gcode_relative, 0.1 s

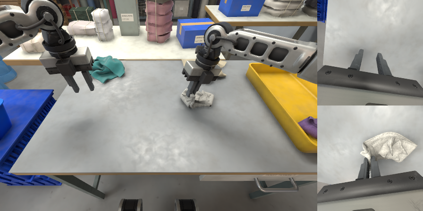R 494 -122 800, -6 19 -98, 26 -94 -20, 6. L 456 244 862, 0 0 -100, 19 -98 0, 36. Base. Head 0 49. Camera 118 0 1157, 66 0 -75, 0 -100 0

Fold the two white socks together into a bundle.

T1 G91 G1 X2.5 Y-5.9 Z-0.7 A1.5 B0.4 C-1.3 S7.1
